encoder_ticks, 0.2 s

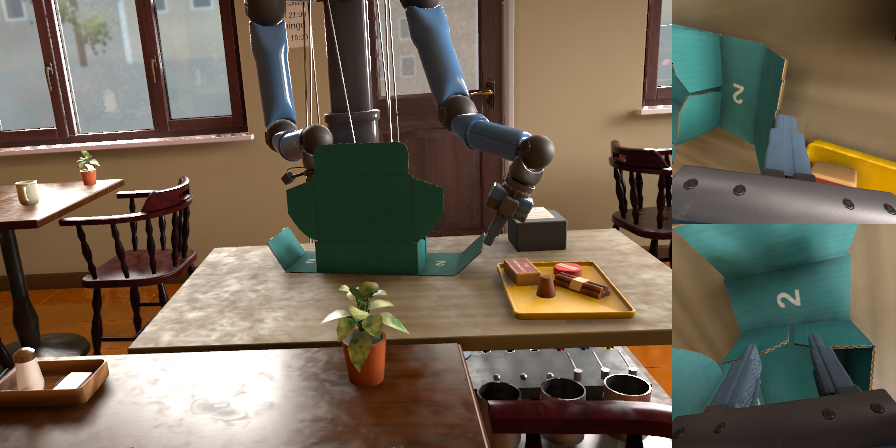R joints -24 3 97 -2 -97 -55, 435 -68 84, 7 -1 -100, -98 20 -7, 52. L joints 25 23 61 22 -101 -36, 501 325 63, -9 -44 -89, 18 87 -45, 0. Torso joints 743. Base. Camera 1863 85 484, -96 -8 -26, -6 100 -7
1779,2080,3154,2024,944,1421,52,2333,2312,2746,2294,903,1642,0,743,0,0,2048

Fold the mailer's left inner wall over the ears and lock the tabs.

1776,2075,3134,2017,979,1427,52,2333,2284,2800,2342,885,1664,0,742,0,0,2048
